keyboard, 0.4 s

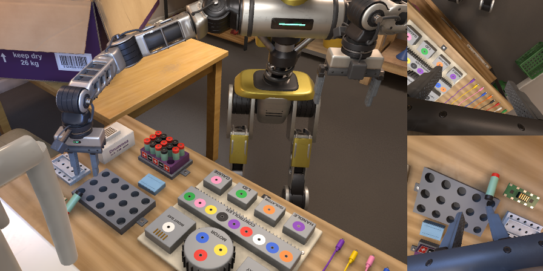R -301 672 709, -2 100 -8, -100 -2 3, 38. L 334 475 750, 0 100 0, 100 0 -7, 110. Base. Camera 797, 0 62 79, 100 -1 0

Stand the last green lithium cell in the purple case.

R> a28 f19 s11 k2 e16
